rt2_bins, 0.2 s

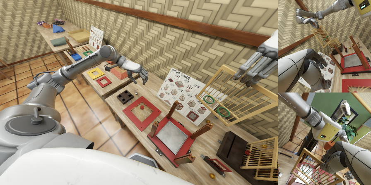R 458 -251 528, -7 5 -100, -75 65 9, 0, tips 18 46 134, 25 63 137, 8 62 136, -11 79 131. L 534 153 328, 1 -34 -94, -2 94 -34, 44, tips 14 -20 134, 25 -81 136, 6 -81 135, -11 -82 131. Base. Camera 129 23 734, 61 20 -77, 31 -95 0

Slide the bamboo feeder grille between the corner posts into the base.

0 131 158 128 132 129 166 255 128 128 128 128 128 128 128 128 128 128 128 128 128 128 128 128 128 128 145 128 128 128 128 128 128 128 128 128 128 128 128 128 128 128
